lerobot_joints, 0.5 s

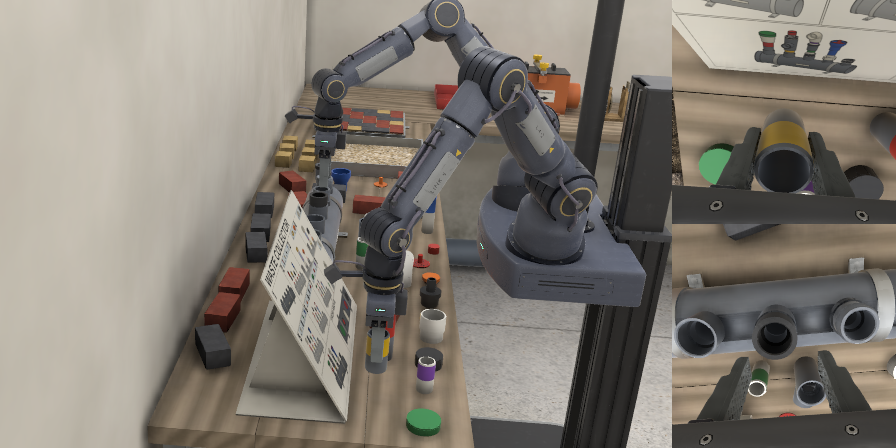R joints -13 46 2 79 -24 62 27, 548 -105 204, 1 0 -100, 0 -100 0, 56. L joints 24 35 -21 95 -6 39 -36, 400 486 100, 0 0 -100, 0 -100 0, 39. Torso joints 563. Base. Camera 415 1753 859, 5 -92 -38, -100 -7 5
{"right_j1.pos": -12.8, "right_j2.pos": 45.9, "right_j3.pos": 2.2, "right_j4.pos": 79.2, "right_j5.pos": -24.3, "right_j6.pos": 62.0, "right_j7.pos": 27.3, "right_grip.pos": 51, "left_j1.pos": 24.0, "left_j2.pos": 34.9, "left_j3.pos": -20.5, "left_j4.pos": 95.0, "left_j5.pos": -5.8, "left_j6.pos": 38.5, "left_j7.pos": -35.8, "left_grip.pos": 35, "t1.pos": 562.8, "forward.pos": 0.0, "left.pos": 0.0, "turn_left.pos": 0.0}

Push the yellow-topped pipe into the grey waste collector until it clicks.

{"right_j1.pos": -8.5, "right_j2.pos": 26.9, "right_j3.pos": 0.9, "right_j4.pos": 103.0, "right_j5.pos": -24.8, "right_j6.pos": 56.2, "right_j7.pos": 24.4, "right_grip.pos": 45, "left_j1.pos": 5.9, "left_j2.pos": 24.1, "left_j3.pos": -22.7, "left_j4.pos": 98.7, "left_j5.pos": -11.5, "left_j6.pos": 50.2, "left_j7.pos": -19.5, "left_grip.pos": 27, "t1.pos": 562.6, "forward.pos": 0.1, "left.pos": 0.1, "turn_left.pos": 0.0}
